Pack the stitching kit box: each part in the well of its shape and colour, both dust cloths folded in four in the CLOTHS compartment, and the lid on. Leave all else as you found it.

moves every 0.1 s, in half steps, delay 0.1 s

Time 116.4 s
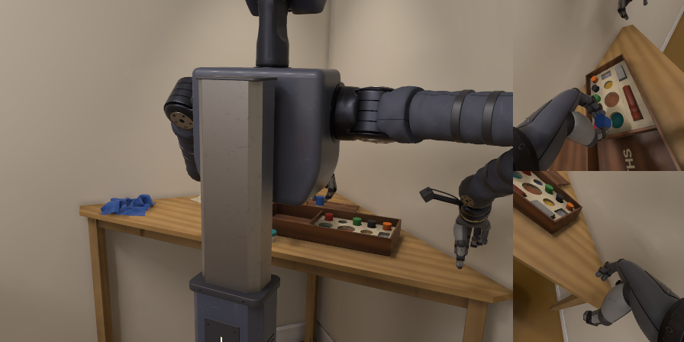C513 R625610506500600500544500590071t515504624i524590625m506590625r490541566l479539560e617516418 L556603606500600499402500521019t515471624i524437625m507437625r490457556l478458551e463574591

L556500515
L554500514
L548508512
L539518511
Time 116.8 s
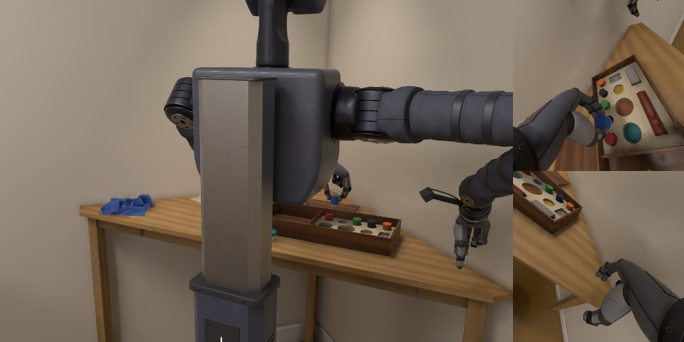C513 R625610506500600500544500590071t515504624i524590625m506590625r490541566l479539560e617516418 L569603609500600499402500520019t515471624i524437625m507437625r490457556l478458551e474571591

L526528509
L514532505503500500500
L504532501
L500524500
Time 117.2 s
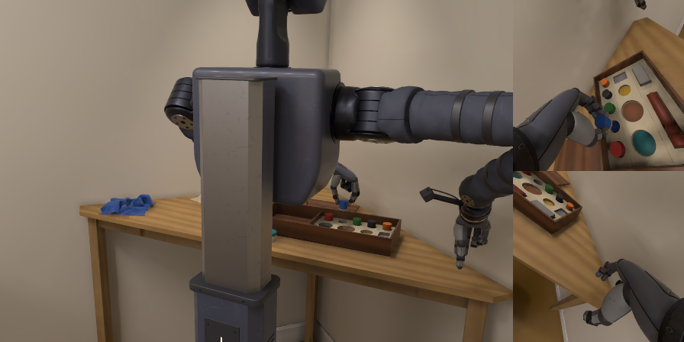C513 R626610506500600500544500590071t515504624i524590625m506590625r490541566l479539560e617516418 L574610610499600500402499521019t515471624i524437625m507437625r490457556l478458551e478572589

L500512500
L500504500
hold
hold
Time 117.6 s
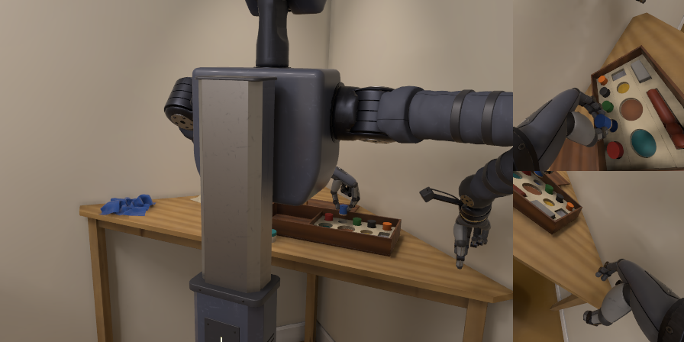C513 R625610506500600500544500590071t515504624i524590625m506590625r490541566l479539560e617516418 L574612610500600500402500521019t515471624i524437625m507437625r490457556l478458551e478572589

hold
L500502500t503485496
hold
L497504500
L497508500
L499510502
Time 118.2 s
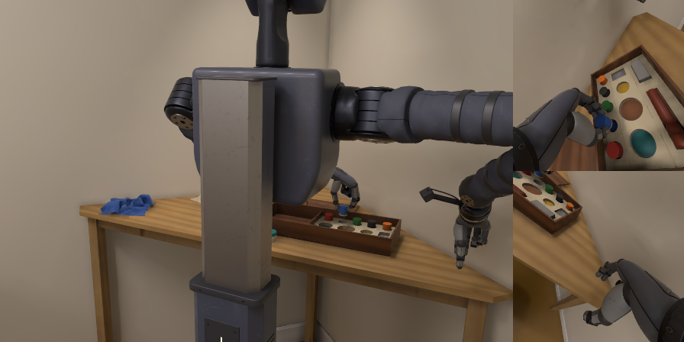C513 R625610506500600500544500590071t515504624i524590625m506590625r490541566l479539560e617516418 L574613610500600500402500521019t516472624i524437625m507438625r490457556l478458551e478572589

L499510502
L500510500
L500510500
L500510500
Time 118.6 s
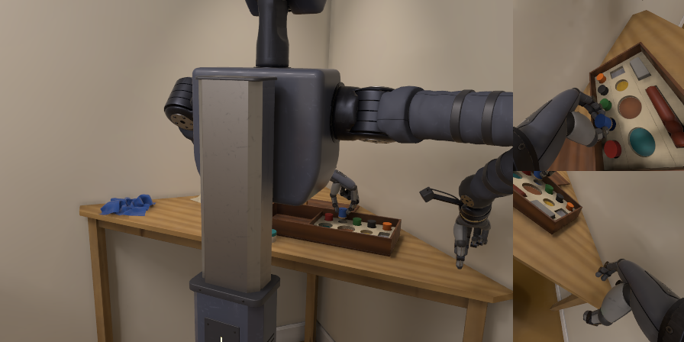C513 R625610506500600500544500590071t515504624i524590625m506590625r490541566l479539560e617516418 L574615610500600500402500520019t516472624i524437625m507438625r490457556l478458551e478573588

L500510500
L500510500
L500510500
L498510499
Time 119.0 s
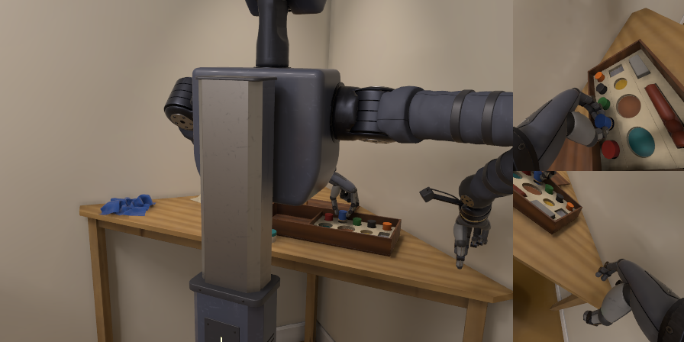C513 R625610506500600500544500590071t515504624i524590625m506590625r490541566l479539560e617516418 L574617610500600500402500520019t516472624i524437625m507438625r490457556l478458551e478574588

L498510499
L500510500
L500508500
L500506500
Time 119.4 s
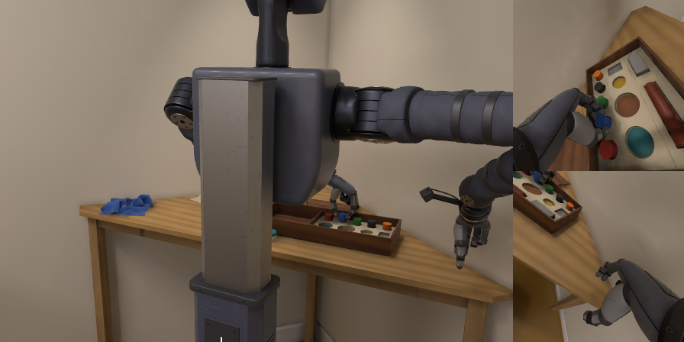C513 R625610506500600500544500590071t515504624i524590625m506590625r490541566l479539560e617516418 L574620610500600500402500521019t516472624i524437625m507438625r490457556l478458551e479574587

hold
hold
L500500500
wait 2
Lt501489497i498507498m500504498
Lt500496499i499503499m500501499
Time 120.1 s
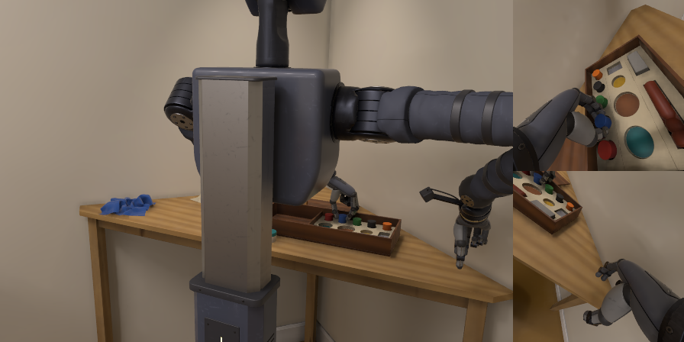C513 R625610506500600500544500590071t515504624i524590625m506590625r490541566l479539560e617516418 L574620610500600500402500520019t516472624i524437625m507438625r490457556l478458551e479575587

Lt500501500i500499500m500499500
Lt500502500i501498500m500498500
Lt500503500i500497500m500497500
Li500497500m500497500
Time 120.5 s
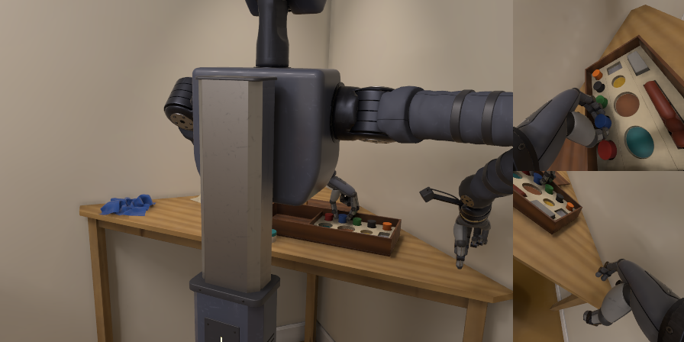C513 R625610506500600500544500590071t515504624i524590625m506590625r490541566l479539560e617516418 L574620610500600500402500521023t516474625i524435626m507436625r490457556l478458551e479575587

hold
Lt500499500i500498500m500498500r500501502l500501502
Lt500499500r500501503l501502503
Lr500500505l501502506
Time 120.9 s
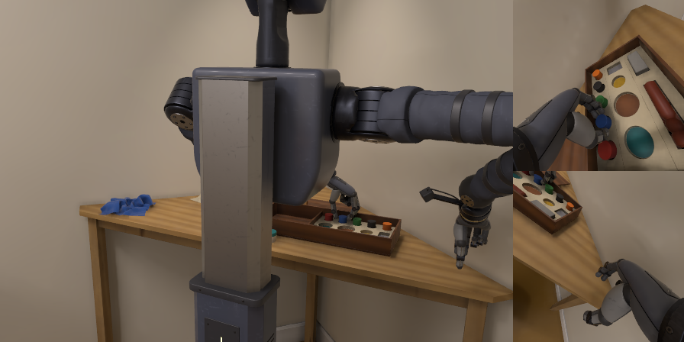C513 R625610506500600500544500590071t515504624i524590625m506590625r490541566l479539560e617516418 L574620610500600500402500521028t515475625i524432626m507433625r490458557l478459552e479575587

Lr500500505l500500504
Lr500501503l500500503
Li499501500r500500502l500500502
Lr500500502
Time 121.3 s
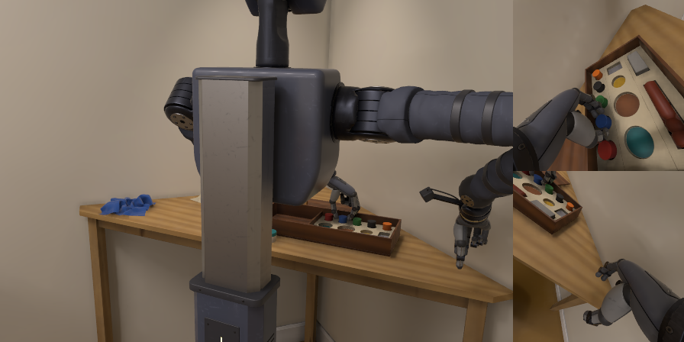C513 R625610506500600500544500590071t515504624i524590625m506590625r490541566l479539560e617516418 L574620610500600500402500520028t515475625i524432626m507432625r490459562l478460557e479575587

Lr500500502
Lr500500502l501500501
L498494499
L498484499r500501501
L499470502r500501501l500501501
L497460500i500499500
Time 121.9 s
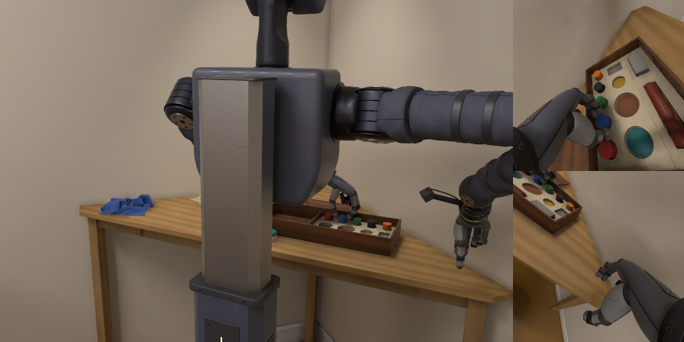C513 R625610506500600500544500590071t515504624i524590625m506590625r490541566l479539560e617516418 L574619610500600500402500520027t515475625i523433626m507432625r490459565l479460559e478574587

L491456496
L481460492t500502500i500498500m500498500
L468472487500502500500
L455484480t500503500i500497500m500497500
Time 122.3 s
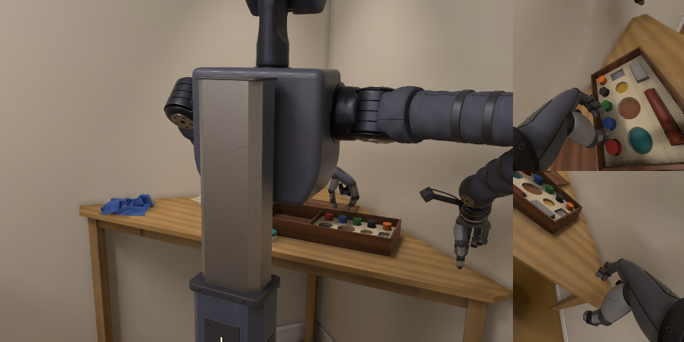C513 R626610506500600500544500590071t515504624i524590625m506590625r490541566l479539560e617516418 L572610610500600501402500520028t515475625i523431626m507432625r490460566l479461560e476573589

L446494479497502500500
L441500475497502500500t500503500i500497500m500497500
L441500475500502500500
L441500475500502500500t500503500i500497500m500497500
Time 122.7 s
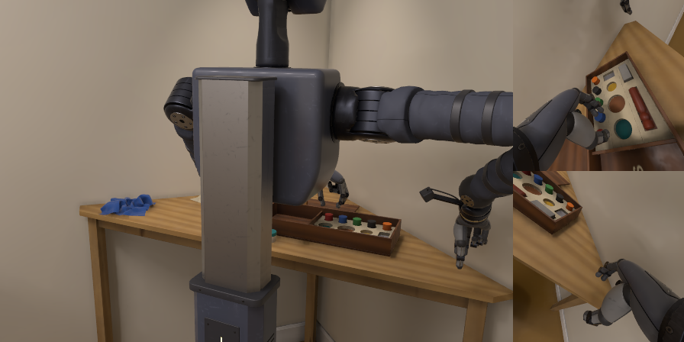C513 R625610506500600500544500590071t515504624i524590625m506590625r490541566l479539560e617516418 L560608605500600500402500522035t515478625i523428626m507429625r490460566l479461560e464575589

L441500475
L443500476499502502500t500503500i500497500m500497500
L442500478499504502500
L440500477t500503500i500497500m500497500
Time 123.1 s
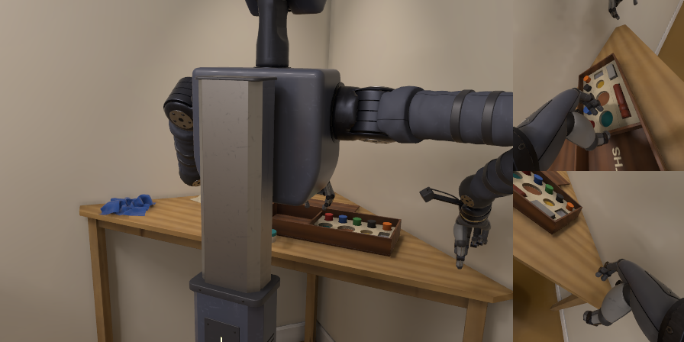C513 R625610506500600500544500590071t515504624i524590625m506590625r490541566l479539560e617516418 L546608599500600501403500524042t515481625i523425626m507425625r490460566l479461560e448577586

L441500475
L441498475498502499500t500503500i500497500m500497500
L443498476
L443500476499502502500t500503500i500497500m499497500
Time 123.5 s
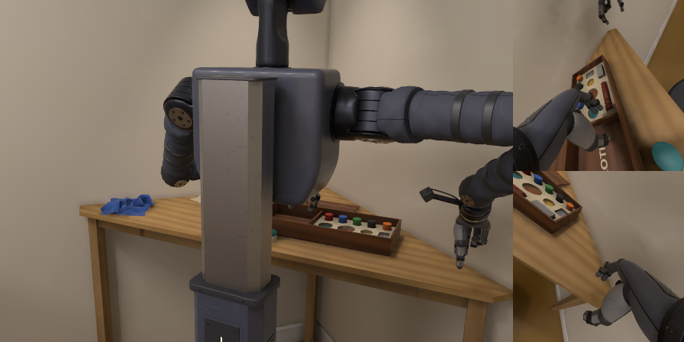C513 R625610506500600500544500590071t515504624i524590625m506590625r490541566l479539560e617516418 L533607594501600500403501525048t515484625i523422626m507422625r490460566l479461560e434577583

L441500475499504502500t500503500
L441500475t500504500i500497500m500497500
L443502476
L446506479500502500500i500498500m500498500
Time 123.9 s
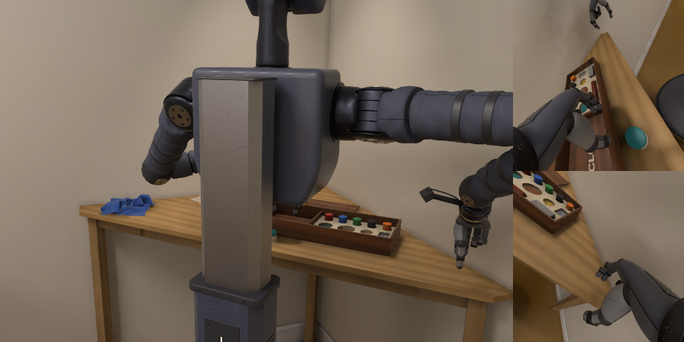C513 R625610506500600500544500590071t515504624i524590625m506590625r490541566l479539560e617516418 L520607588500600500404500527055t515488625i523418626m506418625r490460566l479461560e421573578

L458516483t500501500
L469528488
L481536492
L492540497
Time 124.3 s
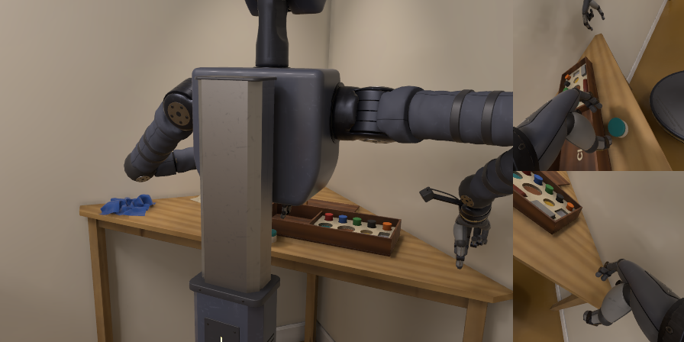C513 R625610506500600500544500590071t515504624i524590625m506590625r490541566l479539560e617516418 L512611585500600500404500527057t515489625i523417626m506417625r490460566l479461560e414571575

L497532500
L500520500
hold
L500502500
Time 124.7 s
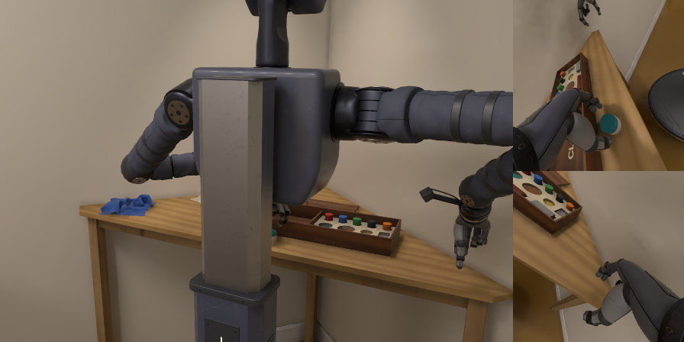C513 R625610506500600500544500590071t515504624i524590625m506590625r490541566l479539560e617516418 L511618585500600500404500528057t515489625i523417626m506417625r490460566l479461560e413572573

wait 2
L500502500
L500504500
L501506498
L501508498
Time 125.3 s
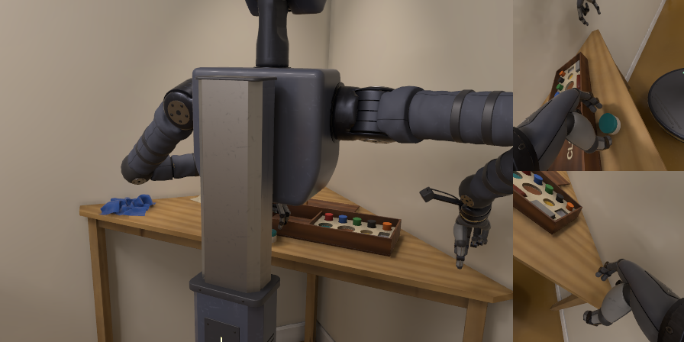C513 R625610506500600500544500590071t515504624i524590625m506590625r490541566l479539560e617516418 L511618585500600500404500527057t515489625i523417626m506417625r490460566l479461560e413572572

L500512500
L500514500
L500514500
L500514500
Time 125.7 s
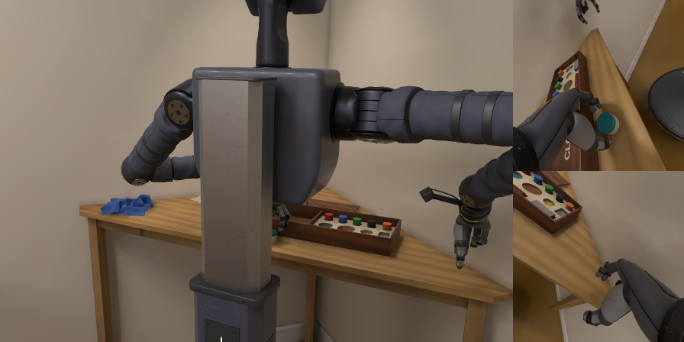C513 R625610506500600500544500590071t515504624i524590625m506590625r490541566l479539560e617516418 L511621585500600500404500527057t515489625i523417626m506417625r490460566l479461560e413573572

L501514498
L501512498
L502512501
L502510501
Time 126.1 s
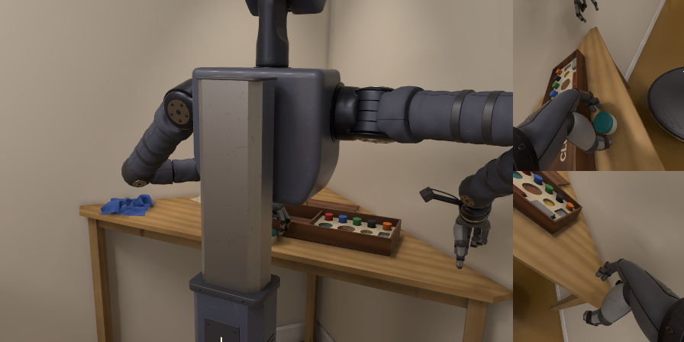C513 R625610506500600500544500590071t515504624i524590625m506590625r490541566l479539560e617516418 L511624585500600500404500527057t515489625i523417626m506417625r490460566l479461560e414574571

L500508500
hold
hold
L500500500
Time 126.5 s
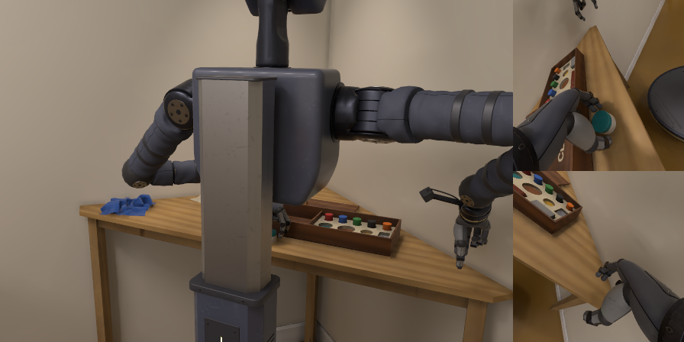C513 R625610506500600500544500590071t515504624i524590625m506590625r490541566l479539560e617516418 L511626585500600500404500527057t515489625i523417626m506417625r490460566l479461560e414574571

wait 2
Lt500495500i500504500m500505500
hold
Li500504500m500505500
Lt500496500i500505500m500505500
Lt500496500i500505500m500505500
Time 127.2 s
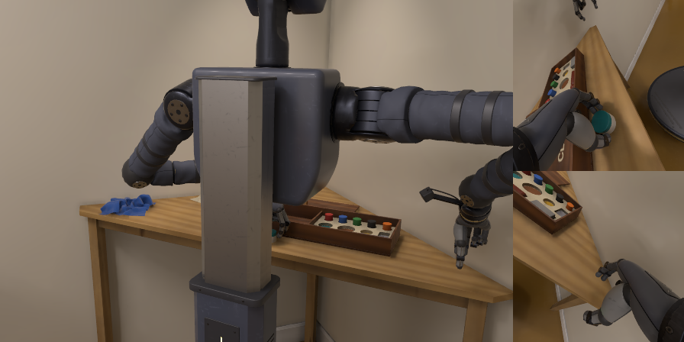C513 R625610506500600500544500590071t515504624i524590625m506590625r490541566l479539560e617516418 L511626585500600500404500527048t515485625i523421626m506422625r490460566l479461560e414574571

Lt500496500i500506500m500505500
Lt500496500i500506500m500505500
Lt500500499i500506500m500505500
Lt500497499i500502499m500501499
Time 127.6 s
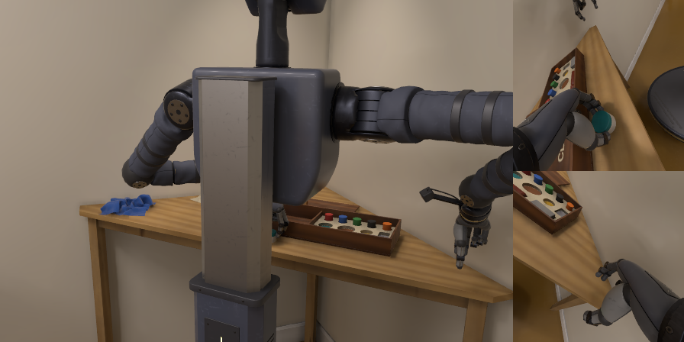C513 R625610506500600500544500590071t515504624i524590625m506590625r490541566l479539560e617516418 L511626585500600500404500527039t515483625i524428626m506429625r490460566l479461560e414574571

Lt501489498i500504499m500502499r500500499l500499498
Lt502481497i499506498m500504498r500500497l501500497
Lt502481496i499508498m500507498l501499497
Li499510498m500508498r500500497l501499497
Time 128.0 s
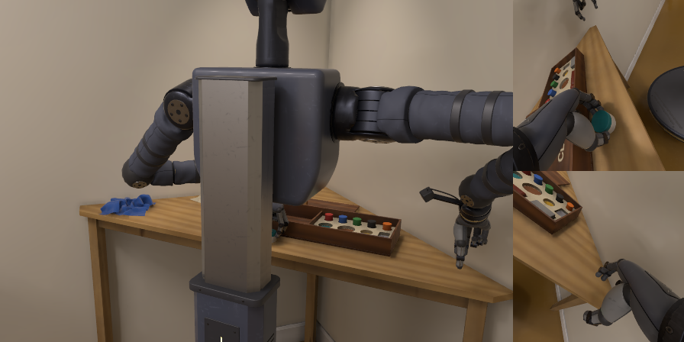C513 R625610506500600500544500590071t515504624i524590625m506590625r490541566l479539560e617516418 L511626585500600500404500527037t515480624i524427625m506428625r490460563l479461557e414574571

Lt501483497r500500497
Ll500500498
Lr500500497l500500498
hold
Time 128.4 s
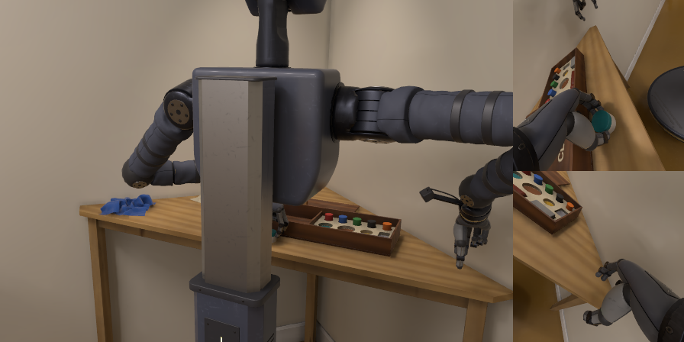C513 R625610506500600500544500590071t515504624i524590625m506590625r490541566l479539560e617516418 L511626585500600500404500527037t515480624i524428625m506429625r490460559l479460554e414574571

Lr500499497l500499498
hold
L500496500
L500490500r500499499l500499498
L500478500
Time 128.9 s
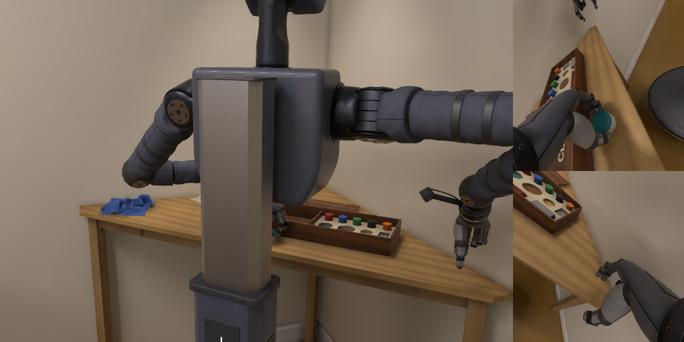C513 R625610506500600500544500590071t515504624i524590625m506590625r490541566l479539560e617516418 L512625585500600500404500527037t515480624i524428625m506429625r490459557l478459552e414574571

L500466500
L500454500r499499499
L500446500
L500442500
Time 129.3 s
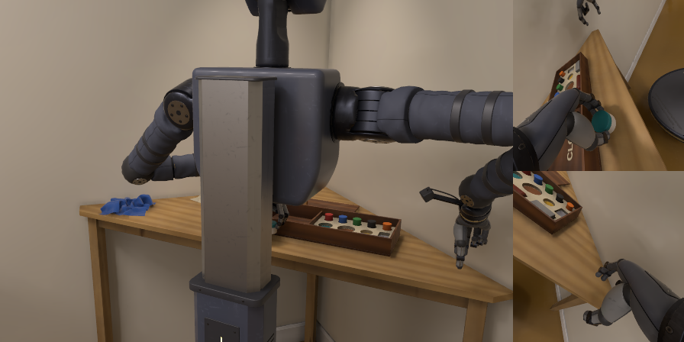C513 R625610506500600500544500590071t515504624i524590625m506590625r490541566l479539560e617516418 L511617585500600500404500527037t515480624i524428625m506429625r490458556l478458551e413572573

L503444500
L509452504500498500500
L520464510499492502500
L531476512499486502500
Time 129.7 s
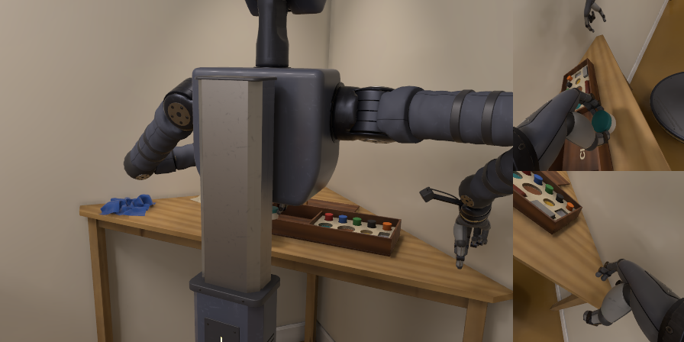C513 R625610506500600500544500590071t515504624i524590625m506590625r490541566l479539560e617516418 L514605586500600500403500525037t515480624i524428625m506429625r490457556l478458550e415570577

L543488516500480500500
L549494518500478500500
L550498519500476500500
L552500520500476500500
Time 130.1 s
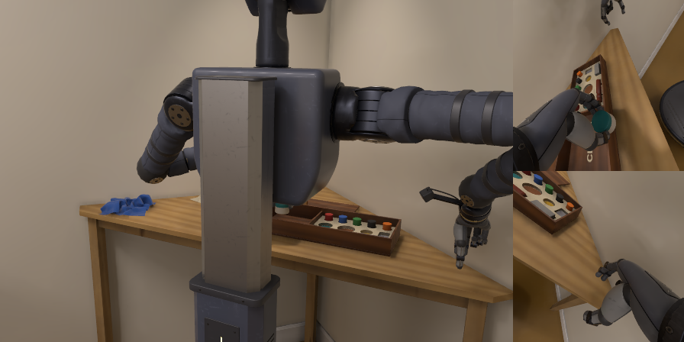C513 R625610506500600500544500590071t515504624i524590625m506590625r490541566l479539560e617516418 L524603590499600499400500509037t515480624i524428625m506429625r490457556l478458550e425575580

L553500518501476498500
L552498520501476498500
L550500519500478500500
L550500519500478500500
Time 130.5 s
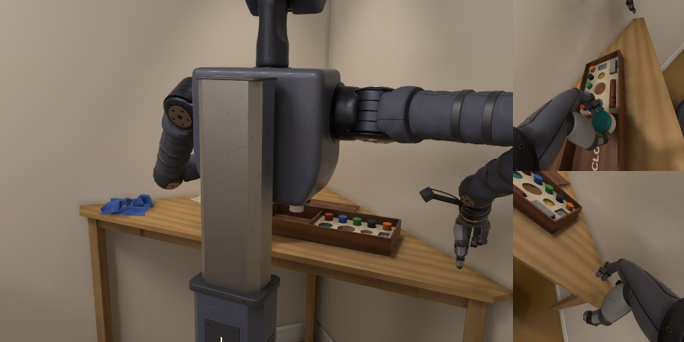C513 R625610506500600500544500590071t515504624i524590625m506590625r490541566l479539560e617516418 L534603593500600499400500493037t515480624i524428625m506429625r490457556l478458550e434578581

L552498520503476500500
L550498519503476500500
L550498519500478500500
L550500519500476500500
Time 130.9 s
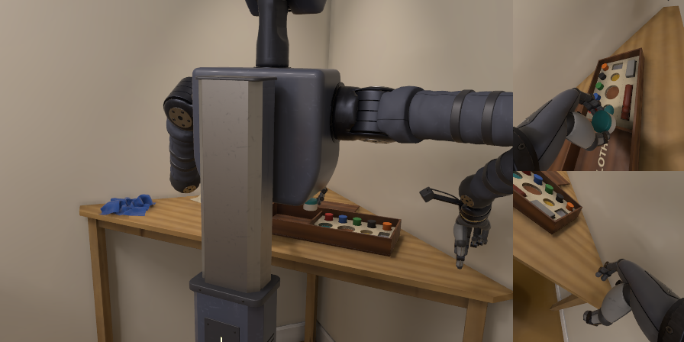C513 R625610506500600500544500590071t515504624i524590625m506590625r490541566l479539560e617516418 L545603597500600499403500475037t515480624i524428625m506429625r490457556l478458550e446581582

L550502519503476500500
L544508517501480498500
L535518513500484500500
L523528509502488501500
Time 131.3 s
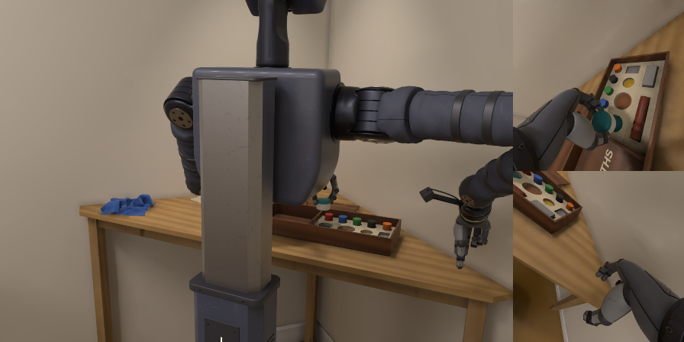C513 R626610506500600500544500590071t515504624i524590625m506590625r490541566l479539560e617516418 L557605602500600499409499459037t515480624i524428625m506429625r490457556l478458550e460583581

L511534505
L503532502
L500524500
L498514499
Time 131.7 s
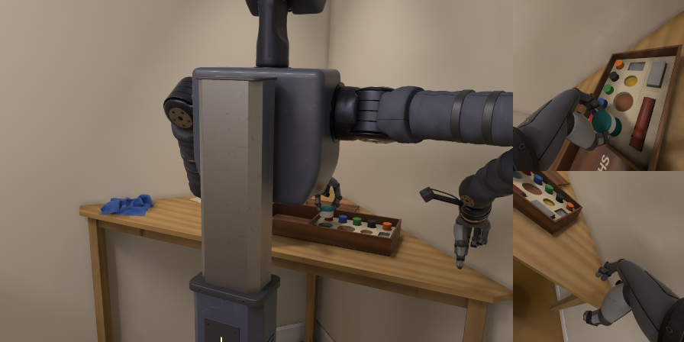C513 R625610506500600500544500590071t515504624i524590625m506590625r490541566l479539560e617516418 L558611602499600500410499456037t515480624i524428625m506429625r490457556l478458550e461585579

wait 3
L500500500
hold
L500502500
L502506501
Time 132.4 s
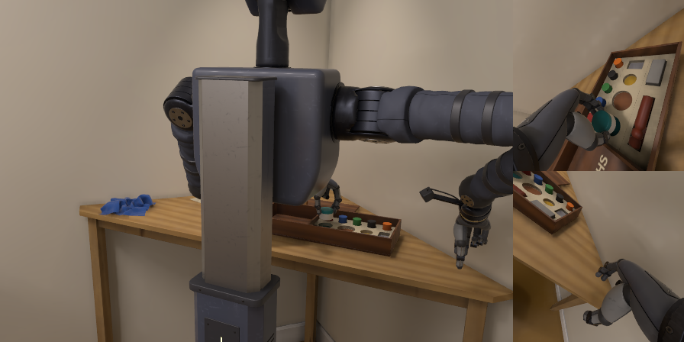C513 R625610506500600500544500590071t515504624i524590625m506590625r490541566l479539560e617516418 L558613602500600500410500456037t515480624i524428625m506429625r490457556l478458550e460585579

L502508501
L499508502
L499510502
L499512502
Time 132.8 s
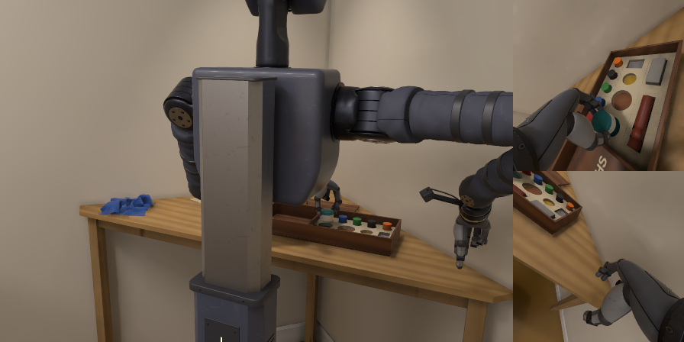C513 R625610506500600500544500590071t515504624i524590625m506590625r490541566l479539560e617516418 L558614603500600500410500456037t515480624i524428625m506429625r490457556l478458550e460586578

L500510500
L500510500t502482496i498510498
L498510499
L498510499
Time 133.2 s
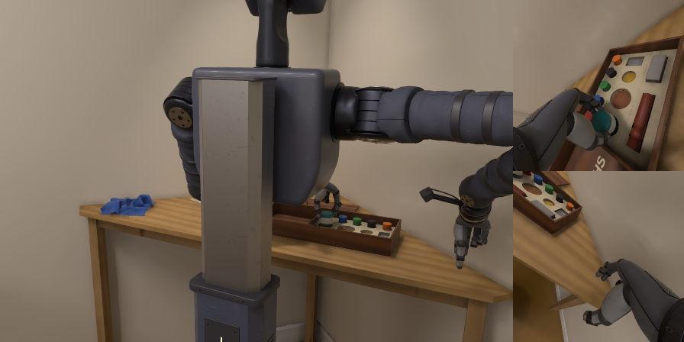C513 R625610506500600500544500590071t515504624i524590625m506590625r490541566l479539560e617516418 L558617603499600500410500456037t515480624i524428625m506429625r490457556l478458550e460586578

L500510500
L500510500
L500510500
L499508502
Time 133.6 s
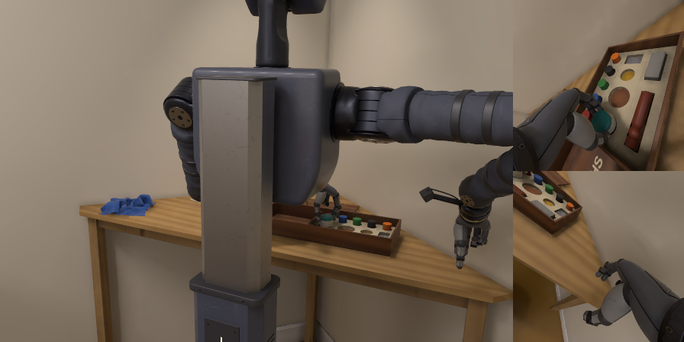C513 R625610506500600500544500590071t515504624i524590625m506590625r490541566l479539560e617516418 L558619603500600500410500456037t515480624i523428625m506429625r490457556l478458550e460587577

L500506500
L500504500
hold
hold
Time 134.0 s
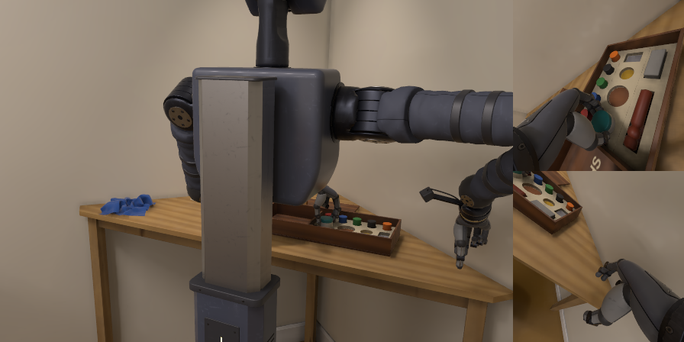C513 R625610506500600500544500590071t515504624i524590625m506590625r490541566l479539560e617516418 L558621603499600500410500456037t515481624i523428625m506429625r490457556l478458550e460587576

Lt501487497i499508498m500506498
Lt500496500i500503500m500502500
Lt500501500i500499500m500499500
Lt500502500i500498500m500498500
Lt500502500i500496500m500496500
Lt500502500
Lm500497500r500500501l500500501
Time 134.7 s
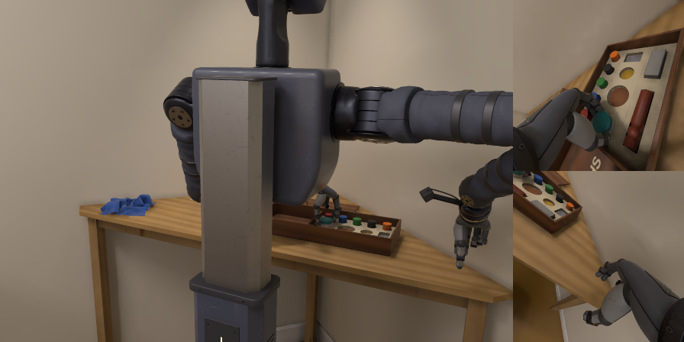C513 R625610506500600500544500590071t515504624i524590625m506590625r490541566l479539560e617516418 L558621603500600500410500456042t515483624i524426626m506426625r490457556l478458550e460587576

Lr500500503l500502504
Lt500499500r500501503l501503504
Lt500499500r500502506l500501504
Lr500501504l500500502
